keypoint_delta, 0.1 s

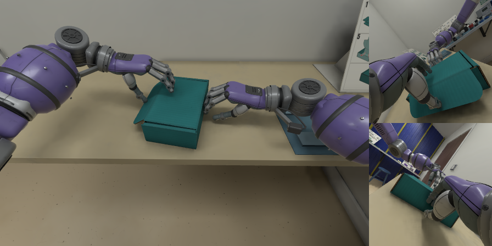R 77 346 360, -64 75 14, -74 -66 16, 18, tips 15 29 124, 21 64 126, 4 62 125, -12 65 121. L -76 308 401, 49 87 -1, -87 49 3, 75, tips 13 1 124, 21 -89 126, 4 -89 125, -13 -90 122. Base. Head 0 47. Camera 1143, 0 73 68, 100 0 0

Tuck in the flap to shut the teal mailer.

R498501500503505499496499501t501500500i500500500m500506502r500501500 L506505499517492499492502500t501494500i500500500m500501500r500500500 B500500500
